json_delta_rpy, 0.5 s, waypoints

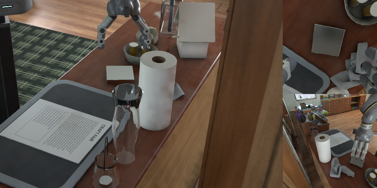R 323 461 153, 4 1 -100, 14 99 2, 130, tips 0 -78 175, 30 76 178, 0 76 178, -30 75 178. Camera 1683 -25 916, -76 32 -56, 35 93 5

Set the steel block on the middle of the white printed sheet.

{"arm": {"position": {"x": -32.3, "y": -0.4, "z": -65.8}, "rotation": {"roll": -0.9, "pitch": 2.2, "yaw": -8.1}, "thumb": {"thumb_x": 0.0, "thumb_y": 0.0, "thumb_z": -0.1}, "index": {"index_x": 0.0, "index_y": 0.0, "index_z": -0.4}, "middle": {"middle_x": 0.0, "middle_y": 0.4, "middle_z": -0.1}, "ring": {"ring_x": 0.0, "ring_y": 0.6, "ring_z": 0.1}}}
